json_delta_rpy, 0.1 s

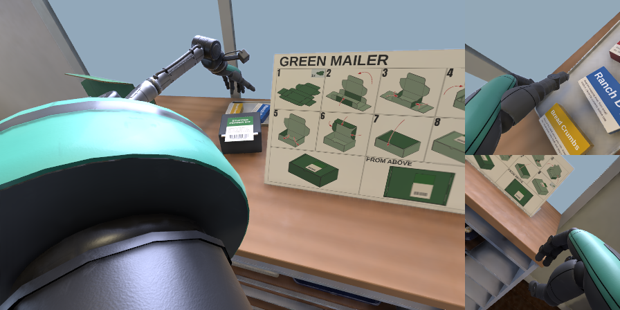R 412 -218 97, 20 27 -94, 54 77 33, 31, tips 15 24 125, 24 70 125, 6 70 125, -10 40 66, -21 39 60. L 407 724 67, -1 0 -100, -80 -60 1, 18, tips 76 -73 95, 23 -104 125, 5 -107 126, -13 -80 121, -31 -89 108. Base. Head 62 38. Camera 99 76 424, 28 70 -66, 88 -47 -12

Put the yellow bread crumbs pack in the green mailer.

{"left": {"grip": 0.98, "thumb": {"thumb_x": -19.8, "thumb_y": 17.3, "thumb_z": 2.0}, "middle": {"middle_x": 1.2, "middle_y": 0.0, "middle_z": 0.0}, "ring": {"ring_x": 0.6, "ring_y": 1.7, "ring_z": -12.9}, "little": {"little_x": 2.2, "little_y": 6.5, "little_z": -18.7}}}
